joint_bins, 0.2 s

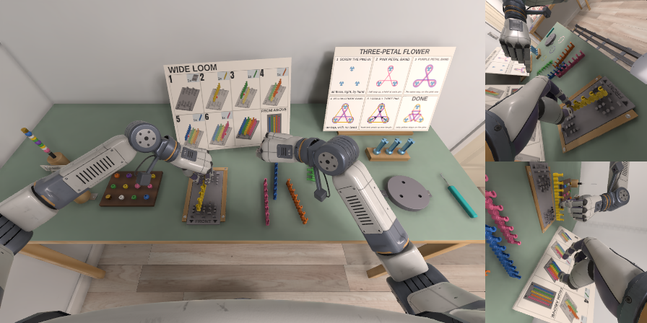R joints 16 24 -23 117 46 -60 -78, 548 -82 142, 78 7 -62, -8 100 0, 14, tips 14 31 124, 21 75 126, 6 43 66, -9 40 59, -19 33 62. L joints 41 45 -54 103 87 -64 -53, 476 118 74, 7 -7 -100, 3 100 -7, 0, tips 15 -37 124, 17 -54 126, 7 -45 63, -10 -43 56, -21 -42 52. Torso joints 709. Base. Head 0 53. Camera 124 0 633, 61 0 -80, 0 -100 0

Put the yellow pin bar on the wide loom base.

128 128 128 128 128 128 128 36 128 128 128 128 128 128 128 128 128 128 128 128 128 128 128 124 130 129 131 123 135 141 0 128 128 128 128 128 128 128 128 128 128 128 128 128 128 128 128 128 128 128 128 128
